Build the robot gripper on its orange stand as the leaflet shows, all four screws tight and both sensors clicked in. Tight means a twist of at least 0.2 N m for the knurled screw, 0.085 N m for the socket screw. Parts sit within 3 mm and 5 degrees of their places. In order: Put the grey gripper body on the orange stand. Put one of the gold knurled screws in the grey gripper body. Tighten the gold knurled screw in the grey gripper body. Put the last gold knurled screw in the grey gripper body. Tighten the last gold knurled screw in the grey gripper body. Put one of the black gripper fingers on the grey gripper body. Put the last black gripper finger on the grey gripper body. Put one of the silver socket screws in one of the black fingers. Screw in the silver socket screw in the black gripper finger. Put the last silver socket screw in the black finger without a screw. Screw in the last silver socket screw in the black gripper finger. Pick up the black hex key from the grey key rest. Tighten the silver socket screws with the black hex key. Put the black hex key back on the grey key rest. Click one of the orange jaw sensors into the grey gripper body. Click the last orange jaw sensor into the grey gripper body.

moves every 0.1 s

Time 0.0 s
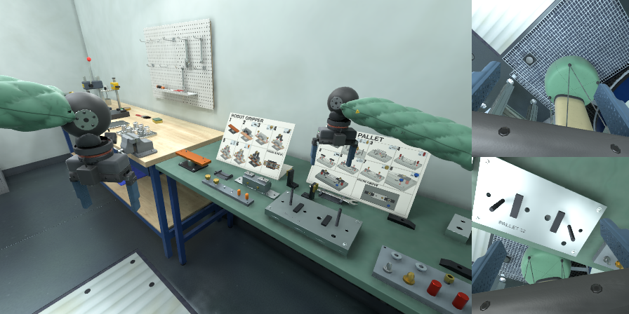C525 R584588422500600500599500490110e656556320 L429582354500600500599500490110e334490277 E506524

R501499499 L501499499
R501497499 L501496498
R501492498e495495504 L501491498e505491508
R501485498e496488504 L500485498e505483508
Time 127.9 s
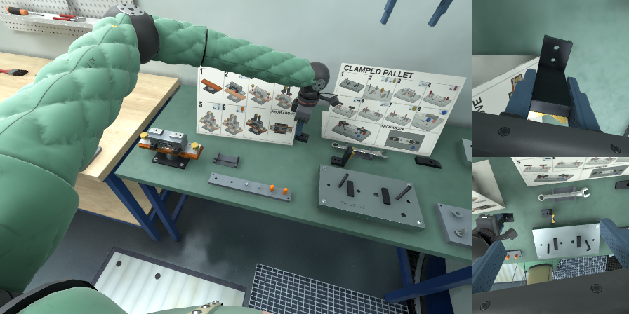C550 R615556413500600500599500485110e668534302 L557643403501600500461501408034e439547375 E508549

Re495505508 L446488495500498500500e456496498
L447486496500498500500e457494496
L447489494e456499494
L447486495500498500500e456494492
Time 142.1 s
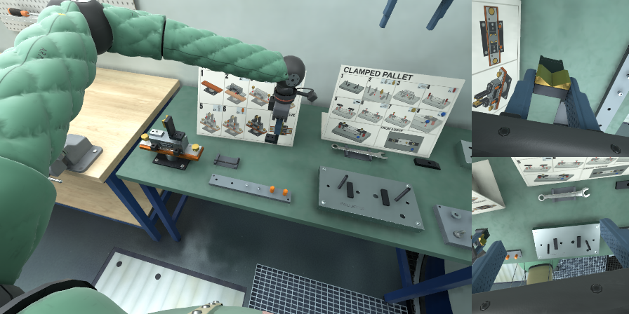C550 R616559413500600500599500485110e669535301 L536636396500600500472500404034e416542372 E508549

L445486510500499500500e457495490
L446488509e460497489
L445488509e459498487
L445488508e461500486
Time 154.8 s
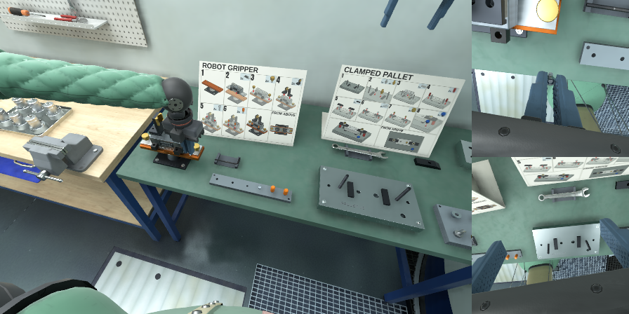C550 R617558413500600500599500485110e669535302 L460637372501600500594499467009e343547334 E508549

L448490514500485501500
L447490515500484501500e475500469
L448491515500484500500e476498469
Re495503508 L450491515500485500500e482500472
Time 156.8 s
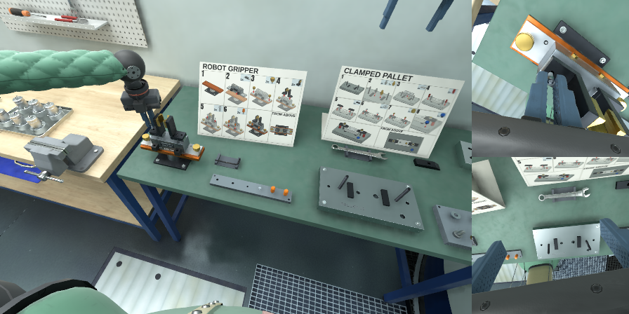C550 R617559414500600500599500485110e670536302 L425633399500600500599500512009e331547319 E508549

hold
hold
L501498499
hold
hold
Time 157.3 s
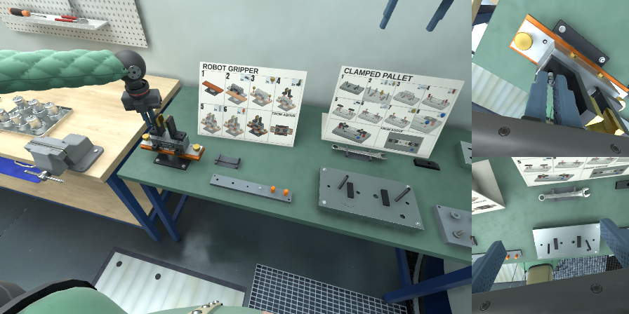C550 R617559414500600500599500485110e670536302 L426633399500600500599500512009e332547319 E508549

L500500499
L500502499
L500503499
L501503498
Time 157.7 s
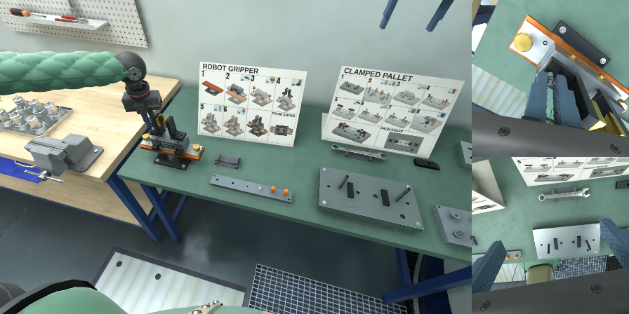C550 R617559414500600500599500485110e670536302 L426635399500600500599500512009e332547319 E508549

L501504498
L500504499
L500504499
L500503499
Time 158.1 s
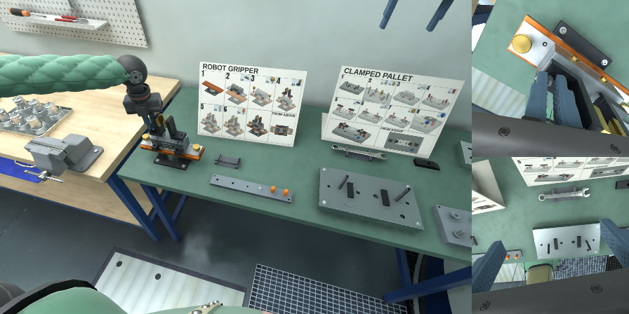C550 R617559414500600500599500485110e670536302 L426637399500600500599500512009e332548319 E508549

L500502499
L501498499
hold
hold
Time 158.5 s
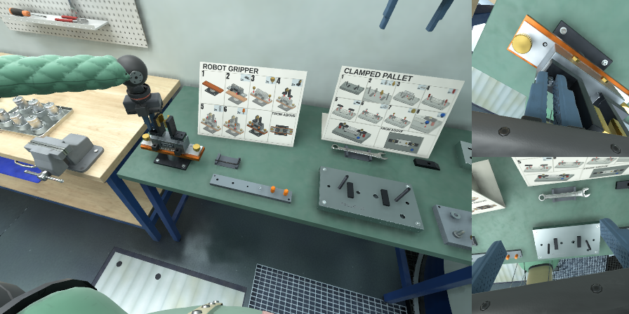C550 R617559414500600500599500485110e670536302 L426637399500600500599500512009e332548320 E508549

hold
hold
hold
L501498499500521500500
L501498499500543500500
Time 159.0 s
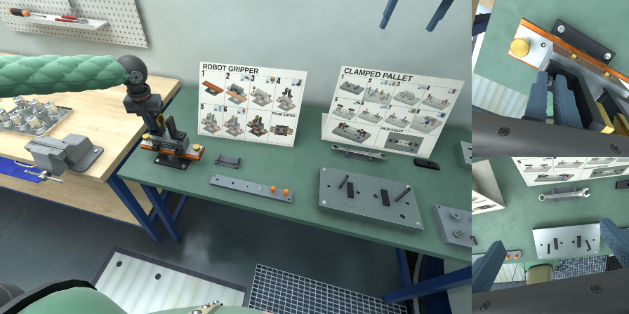C550 R617559414500600500599500485110e670536302 L426637399500600500600500491009e332548320 E508549

L501498499500552500500e505499507
L501498499501553500500
L501498499501552500500e504499506
L500498499500553500500
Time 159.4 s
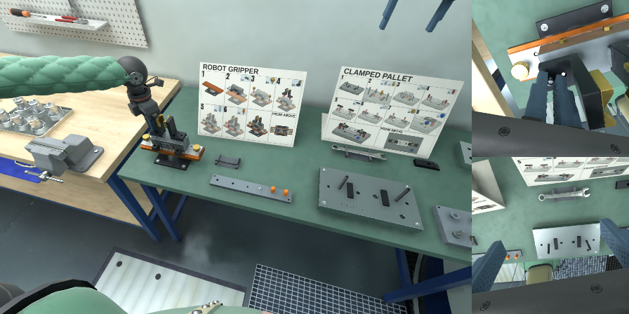C550 R617560414500600500599500485110e670536302 L426638399500600500563500422009e332549319 E508549

Re495501506 L500498499500553500500e506499508
L501498499500551500500
L501498499501551500500e505500507
Re495503507 L501498499501553500500
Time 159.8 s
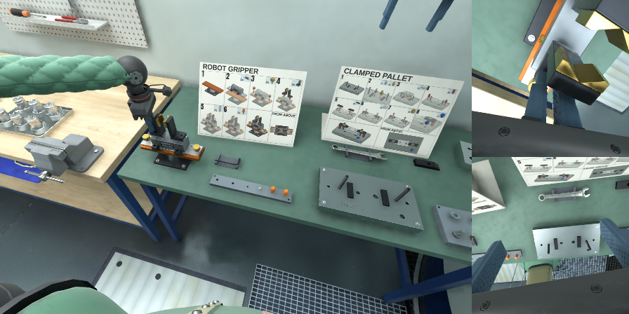C550 R617560414500600500599500485110e670535302 L426638399500600500490500401009e332548319 E508549

L500498499500553500500e505499507
L500498499500552500500
L501498499501553500500e505498507
Re495505507 L501498499501552500500
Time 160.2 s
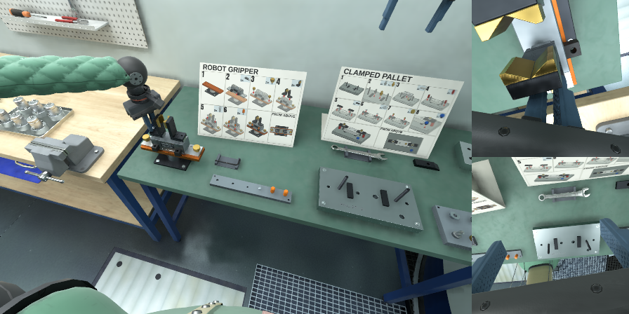C550 R617560414500600500599500485110e670536302 L426638399500600500422500437009e332548320 E508549

L501498499500552500500e506499508
L501498499500552500500
L501498499500551500500
L501498499501551500500e504499506
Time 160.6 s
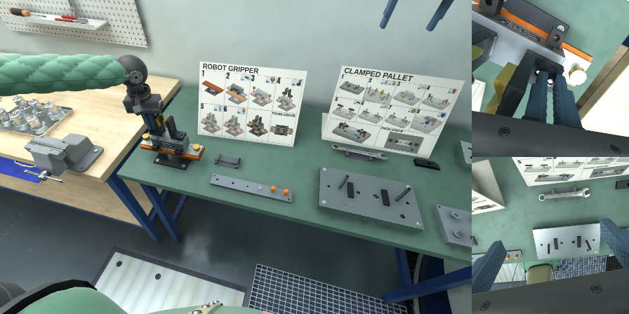C550 R617559414500600500599500485110e670536302 L426637399500600500401500511009e332547320 E508549

L501498499501552500500
R501499498 L501498499500548500500
L501498499500530500500e505500507
L501498499500510499500
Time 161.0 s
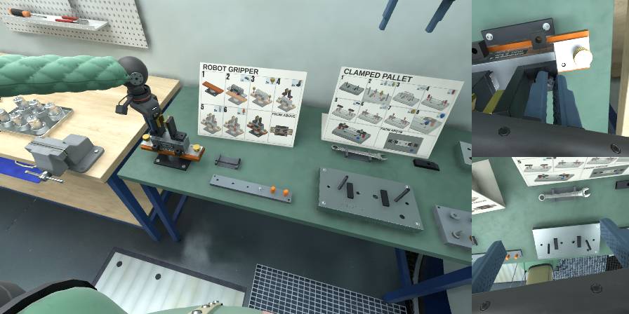C550 R617560414500600500599500485110e670536302 L426638399500600500422500562009e332547320 E508549

hold
L501498499500500500500
L501498499500500500514
L501498499500500500505
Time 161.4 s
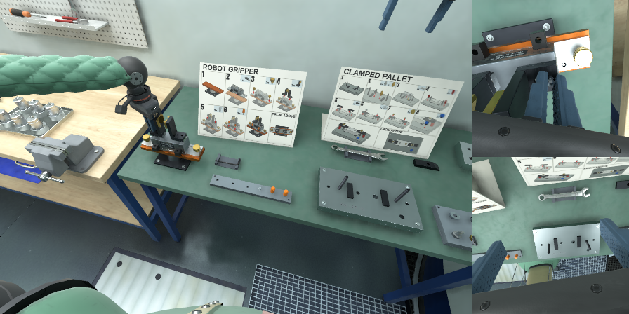C550 R617560414500600500599500485110e670536302 L426638399500600499422501563010e332547320 E508549

hold
hold
hold
hold
L500499498500496500500
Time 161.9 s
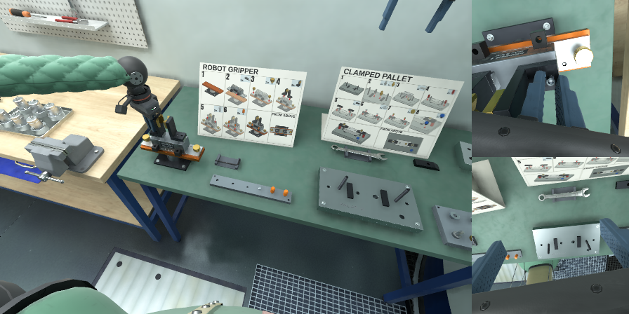C550 R617560413500600500599500485110e670536302 L426638399500600500422501563014e332547320 E508549

L500499499500477500500
L500498499500458500500e505501507
L501498499500449500500
L501498499500447500500e506501507
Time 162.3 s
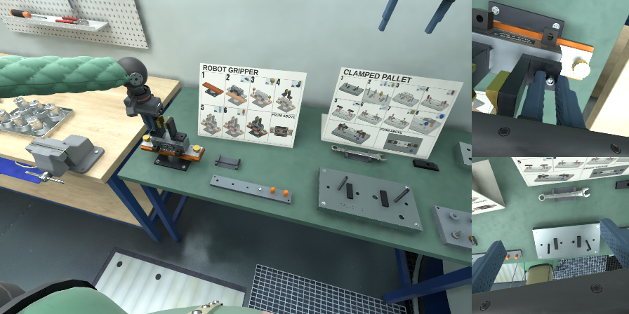C550 R617560414500600500599500485110e670536302 L426639399501600500401501515014e332548320 E508549

L500499498500447501500
L501498499500447501500
L501497499500448500500e506501508
L500499498500447500500
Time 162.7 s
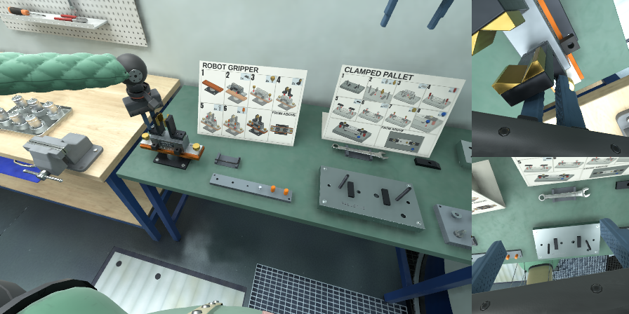C550 R617558413500600500599500485110e670535302 L426636399500600500420500440014e332547319 E508549

L500498499500447500500e506500508
L500499499500446500500
L501498499500447500500
L500499498500447500500e505501507
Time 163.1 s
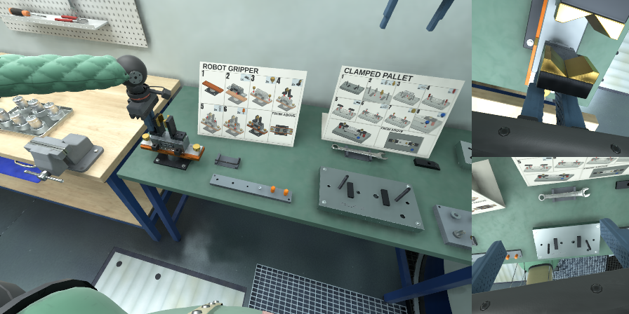C550 R617559414500600500599500485110e670536302 L426637399500600500488500401014e332548319 E508549

L500498499500447501500
L501499499500447501500
Re494503508 L501500498500448500500e506503507
L500498499500448500500
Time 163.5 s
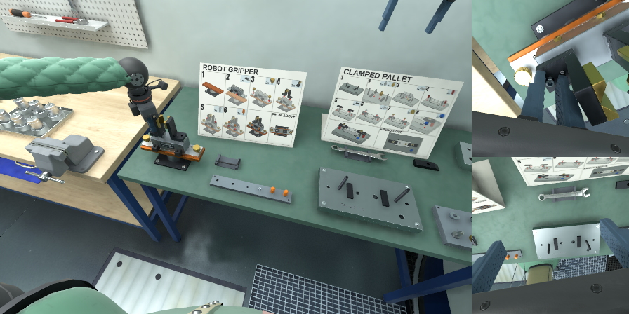C550 R617560414500600500599500485110e670536302 L426638399500600500563500422014e332549320 E508549

L500497499500447500500e504501506
L500498499500448500500
L501498499500447500500e505502507
L501499498500447500500
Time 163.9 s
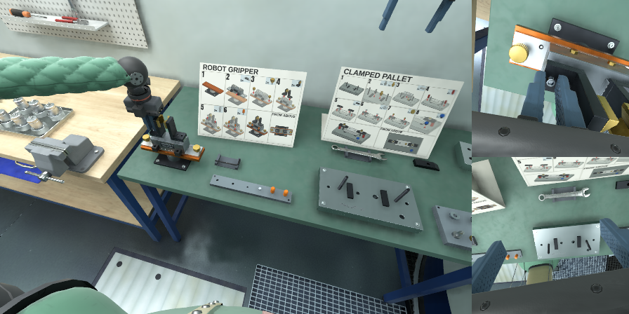C550 R617560413500600500599500485110e670536302 L426638399500600500600500491014e332549320 E508549

Re494502508 L501498499500447500500e505501507
L500498499500446500500
L501498499500447500500
L501498498500448500500e505501507
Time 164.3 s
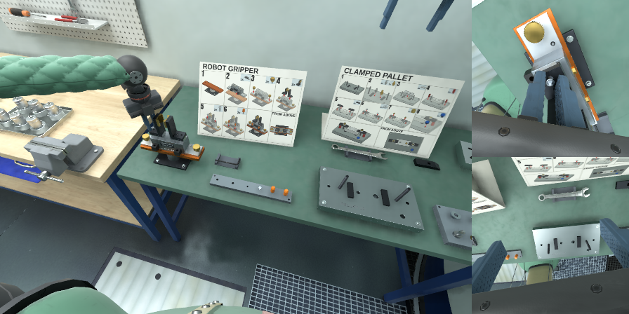C550 R617559414500600500599500485110e670535302 L426637399500600499576500565014e332549319 E508549

Re494504509 L500499498500447501500
L500499499500448501500e506501508
L501499499500447500500
L501497499501451500500
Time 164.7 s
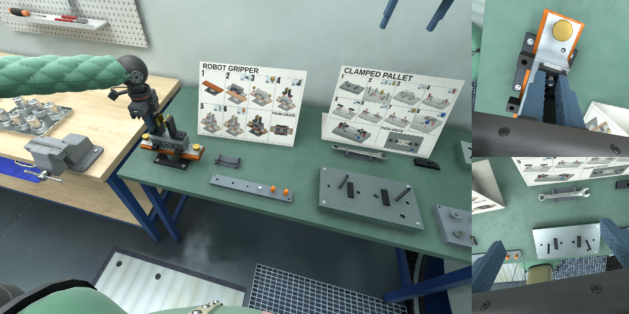C550 R617559414500600500599500485110e670535302 L426637399500600499506501600014e332549320 E508549

L500499498501469500500
hold
L501498499500499500500
L501498499500500500487
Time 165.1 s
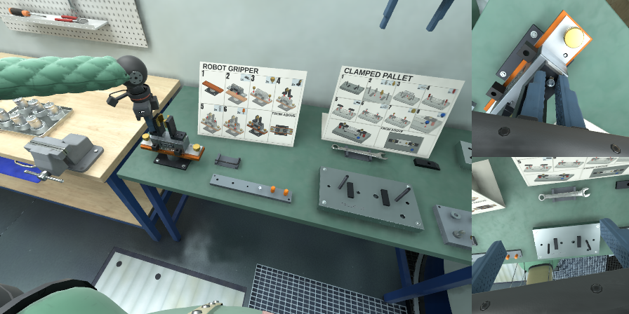C550 R617559413500600500599500485110e670535302 L426637399500600500479500598014e332550319 E508549

hold
hold
hold
L501498499500504500500e506498508
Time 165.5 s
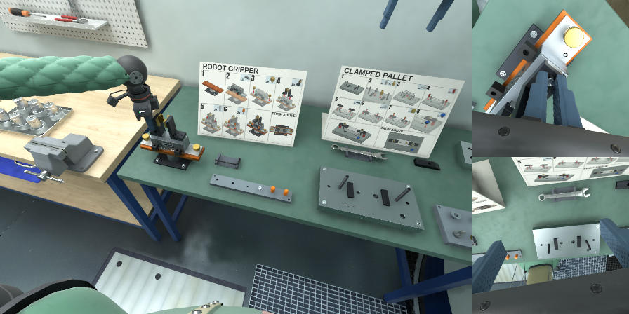C550 R617559414500600500599500485110e670535302 L426637399500600500479500598009e332550319 E508549

L501498499500522500500e507497509
L501498499500542500500
L500498499500552500500
Re495502507 L500498499500552500500e506499508
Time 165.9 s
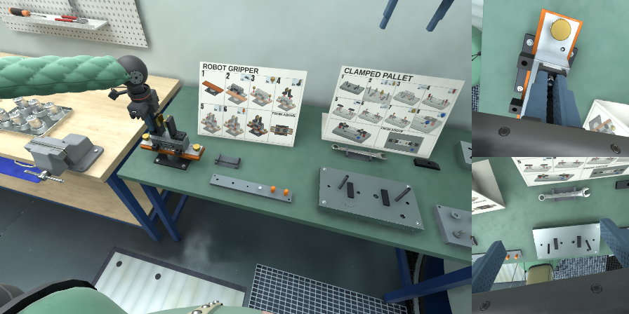C550 R617559414500600500599500485110e670535302 L426637399500600500531500595009e332550319 E508549

L500498499500553500500
L501498499500552500500
L501498499500553500500e505500507
L501498499500553500500
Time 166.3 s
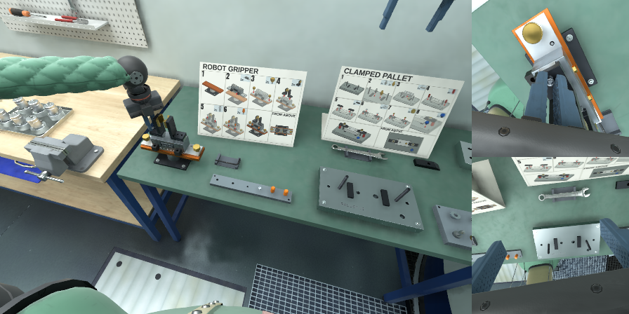C550 R617559414500600500599500485110e670536302 L426638399500600500590500544009e332549319 E508549

L501498499500553500500e505498507
L501498499500554500500
Re494502508 L501498499501553500500e505499507
L501498499501552500500
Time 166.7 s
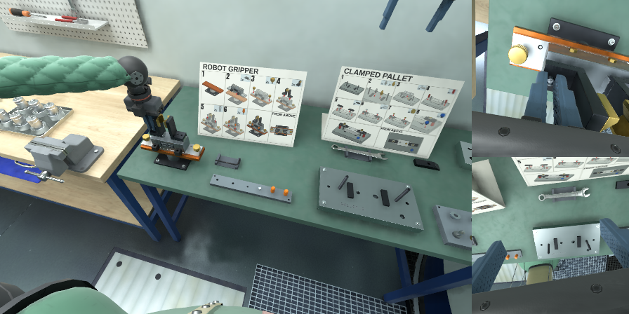C550 R617559414500600500599500485110e670535302 L426637399500600500594500466009e332548320 E508549

L501498499500553500500
L501498499500552500500e505499507
L501498499500552500500
L501498499500553500500e505498507
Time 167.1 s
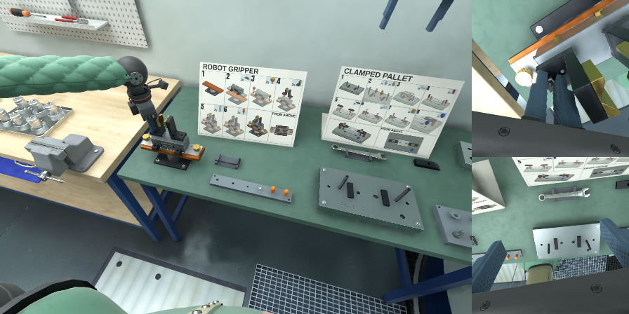C550 R617559414500600500599500485110e670535302 L426638399500600500542500409009e332548320 E508549

L501498499500554500500
L501498499500553500500
L501498499500552500500e505499507
L501498499501553500500
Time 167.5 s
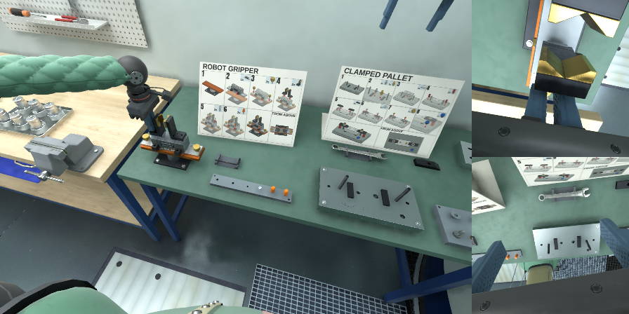C550 R617559414500600500599500485110e670535302 L426637399500600500464500407009e332548320 E508549

L501498499501553500500e505499507
L501498499500553500500
L501498499500554500500
Re494502508 L501498499500553499500e505499507
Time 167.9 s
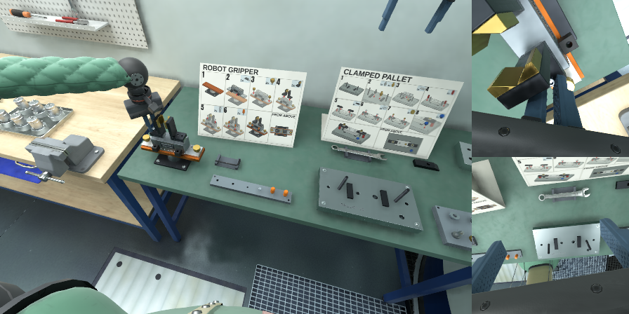C550 R617560414500600500599500485110e670536302 L426639399500600500408500461009e332548320 E508549

L501498499500553499500
L501498499500553500500
L501498499500554500500e506499508
L501498499500549500500
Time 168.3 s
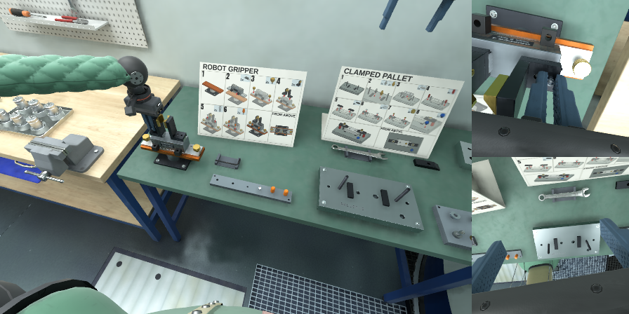C550 R617559414500600500599500485110e670535302 L426638399500600499408500540009e333547320 E508549

L501498499501530500500
hold
L501498499500502499500
hold
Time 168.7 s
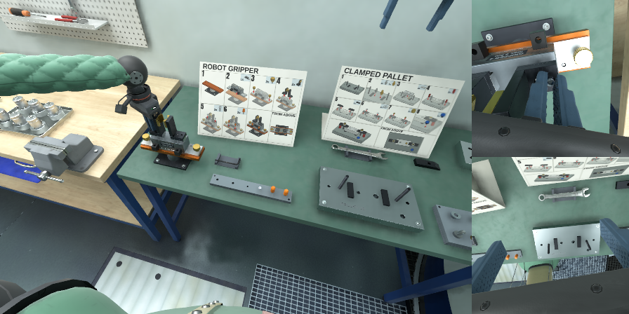C550 R617559414500600500599500485110e670535302 L426637399500600500422500563009e332547320 E508549

hold
L501498499500499500514
L501498499500499500505
hold
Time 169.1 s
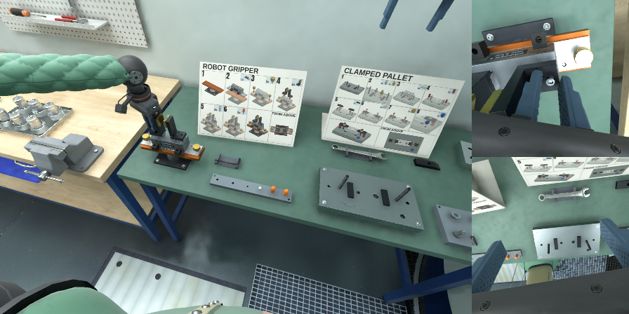C550 R617559414500600500599500485110e670535302 L426637399500600499422501562023e332547320 E508549

hold
L500498498501497500500
L500498498501478500500
L500498498500458500500e505500507
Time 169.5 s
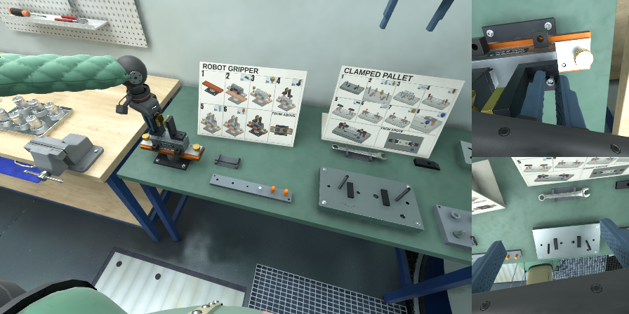C550 R617559413500600500599500485110e670535302 L426637399501600500414500551014e332547319 E508549

Re494504509 L500499499500448500500
L501499500500447500500e507501509
L501499499499448500500
L501497499500448500500e505500507
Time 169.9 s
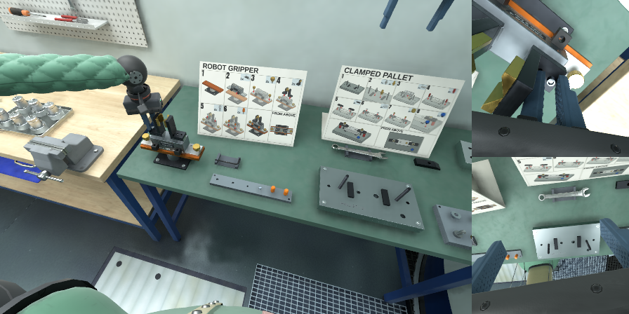C550 R617559414500600500599500485110e670535302 L426637399501600500403501475014e332547320 E508549

L500499498500447501500
L500498498500447501500
L500498499500446500500e504502506
L500498499500448500500
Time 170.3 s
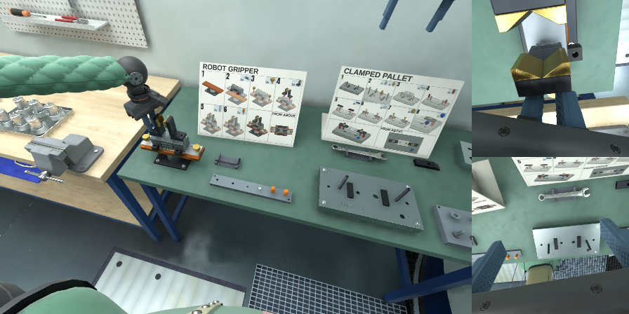C550 R617559413500600500599500485110e670536302 L426638399500600500450500414014e332548320 E508549

L501499499500446500500e506500508
L501499499500447500500
L500498499500447500500
L500498499500447500500e504501506
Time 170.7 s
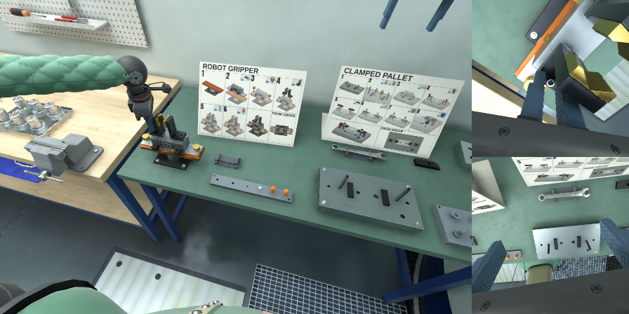C550 R617559414500600500599500485110e670535302 L426637399500600500528500404014e332548319 E508549

L500498498500448500500
L501498498500447500500
L501499498500447500500e506502508
L501498499500447500500
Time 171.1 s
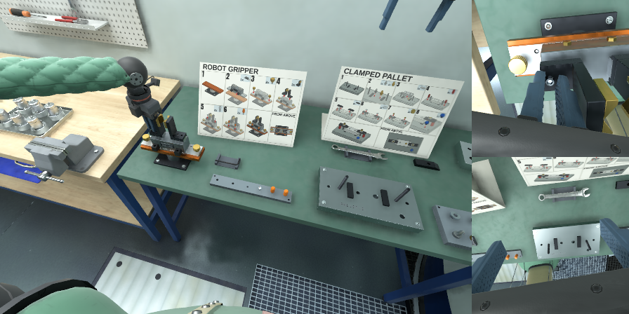C550 R617560414500600500599500485110e670536302 L426638399500600500588500453014e332549319 E508549

Re494501508 L500498500500447500500e506501508
L500499499500448500500
L501498499500447500500e505502507
L500498498500446500500
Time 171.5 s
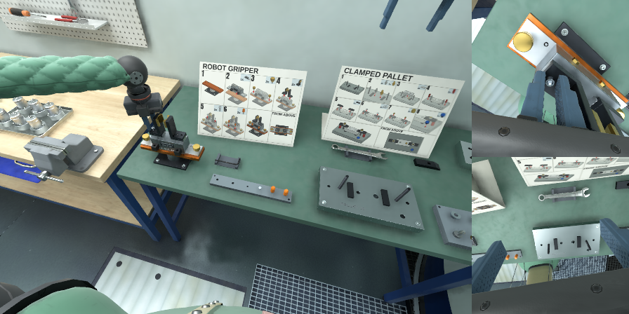C550 R617559414500600500599500485110e670535302 L426637399500600500595500530014e332549319 E508549

L500498499500447500500e505502507
Re494505509 L501498499500447500500
L501498499500448500500e505501507
L501499498500447500500
